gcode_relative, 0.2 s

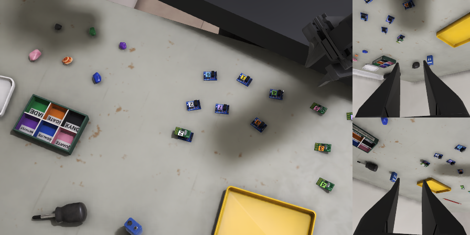R 251 -177 187, 50 33 -80, -67 74 -11, 31. L 265 163 193, 44 -41 -80, 58 81 -9, 33. Camera 691 126 862, -35 -17 -92, -46 89 2

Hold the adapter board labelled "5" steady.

T1 G91 G1 X16.3 Y1.4 Z-6.6 A2.5 B7.3 C-7.7 S31.5
T2 G91 G1 X5.8 Y-7.1 Z-14.8 A1.0 B1.8 C-3.7 S32.9
